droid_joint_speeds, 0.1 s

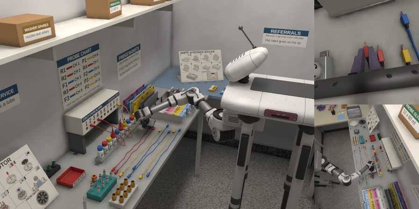R joints 52 102 -111 91 -113 98 130, 781 -253 866, -1 -71 -70, -100 2 0, 11. Torso joints 598. Base. Camera 18 1495 1934, 34 -84 -43, -93 -38 0

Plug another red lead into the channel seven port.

[0.06, 0.17, 0.15, 0.08, 0.12, 0.05, -0.15, 1.00, 0.000, 0.000, 0.000, 0.00]
